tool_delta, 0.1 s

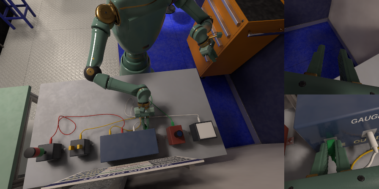R 56 788 126, 11 57 -81, -99 -1 -15, 14. L 499 668 547, 72 58 -38, -47 -1 -88, 26. Base. Camera 840, 4 92 39, 100 -4 0

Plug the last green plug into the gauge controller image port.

R500500499500500500515 L500500500 B500500500
